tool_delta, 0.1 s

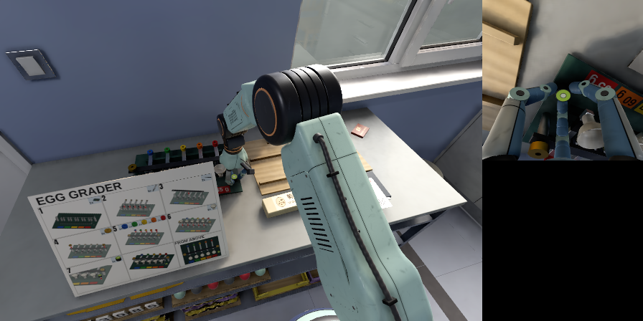R -25 678 528, 0 100 0, -99 0 -15, 23, tips 0 -19 146, 17 10 146, -17 9 146. Base. Head -15 48. Camera 704, 0 74 67, 100 0 0

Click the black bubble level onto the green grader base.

R500500493500500500504t500498500i502500500m498501500 B500500500
